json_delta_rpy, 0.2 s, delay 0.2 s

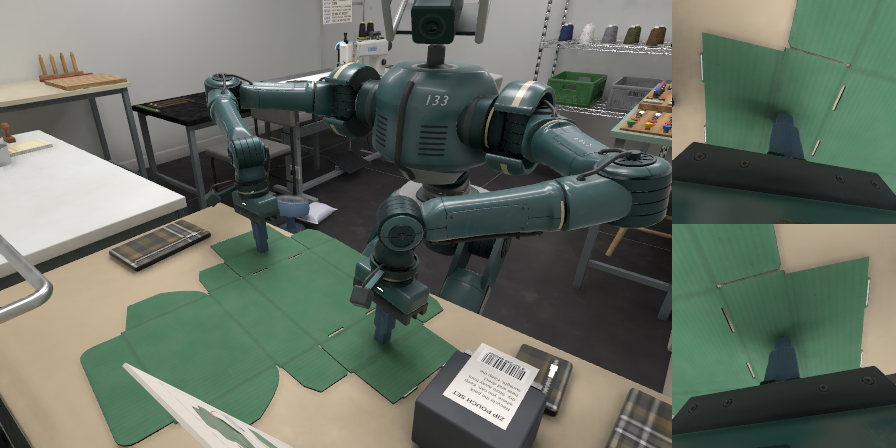R 414 -172 15, 1 9 -100, -15 -98 -10, 0. L 475 191 16, 0 -9 -100, -15 -98 9, 0. Base. Camera 929 487 501, -67 -58 -47, -65 76 -1

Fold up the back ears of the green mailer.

{"right": {"position": {"x": 6.4, "y": -0.6, "z": 0.0}, "rotation": {"roll": 0.1, "pitch": 0.1, "yaw": 3.0}}, "left": {"position": {"x": -13.3, "y": 0.1, "z": 0.1}, "rotation": {"roll": 0.3, "pitch": 0.2, "yaw": 3.0}}}
